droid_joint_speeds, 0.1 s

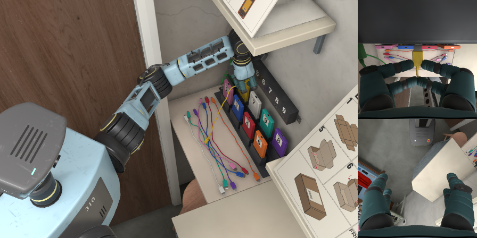R joints 150 29 -103 96 144 -103 -23, 331 -81 565, 0 0 -100, 0 100 0, 112, tips 19 -66 131, 19 66 131, -19 66 131, -19 -66 131. L joints -42 61 74 85 63 -108 102, 233 698 286, 7 8 -99, 75 -66 0, 9, tips 19 13 107, 19 -13 107, -19 -6 108, -19 5 107. Torso joints 850. Base. Camera 502 -124 1240, -34 50 -80, 87 49 -6

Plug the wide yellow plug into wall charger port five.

[0.00, -0.01, 0.00, -0.01, 0.00, 0.00, 0.00, 0.00, 0.000, 0.000, 0.000, 0.000, 0.000, 0.000, 0.000, 0.000, 0.000, 0.000, 0.000, 0.000, 0.04, 0.03, -0.03, -0.09, 0.02, 0.09, -0.03, 1.00, 0.000, 0.000, 0.000, 0.000, 0.000, 0.000, 0.000, 0.000, 0.000, 0.000, 0.000, 0.000, 0.000, 0.000, 0.000, 0.00]
